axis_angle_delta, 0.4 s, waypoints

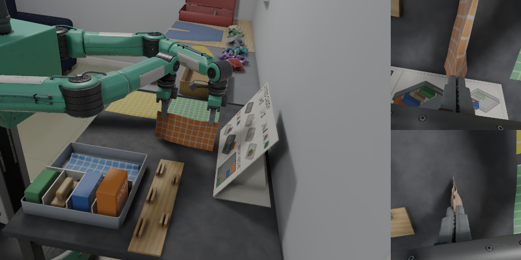R 582 173 923, 1 0 -100, -14 99 0, 2. L 770 196 923, 0 -1 -100, -13 99 -1, 2. Base. Camera 912 -823 1523, -16 83 -53, 96 26 11

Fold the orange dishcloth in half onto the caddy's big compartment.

right position: 0.0 0.1 3.7; rotation: 0.04 -0.52 0.85 0.1; gripper: 0.0
left position: 0.0 0.0 3.7; gripper: 0.3
base: 0.0 0.0 0.0
